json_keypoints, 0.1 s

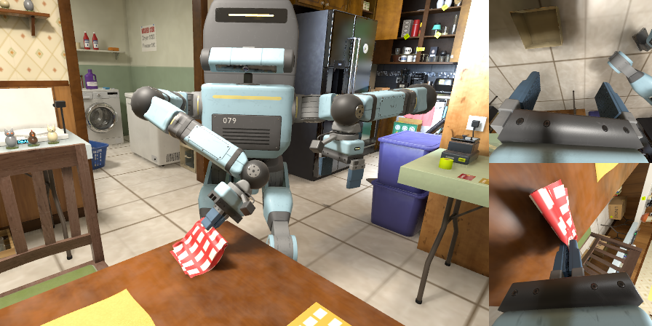R 696 -64 813, 37 -64 -67, 34 -58 74, 2. L 620 267 930, 0 0 -100, -88 -48 0, 94. Camera 1374 54 1192, -95 -4 -30, -5 100 2
{"right": {"points": [651.1, 13.3, 893.9, 692.0, -57.3, 805.1, 699.6, -70.1, 821.7]}, "left": {"points": [619.8, 266.8, 1049.7, 570.1, 239.3, 929.6, 669.8, 294.2, 929.8]}}

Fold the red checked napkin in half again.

{"right": {"points": [638.8, 34.3, 867.9, 679.4, -35.8, 778.5, 687.5, -49.6, 796.3]}, "left": {"points": [620.0, 266.7, 1049.6, 570.3, 239.2, 929.6, 669.9, 294.2, 929.7]}}
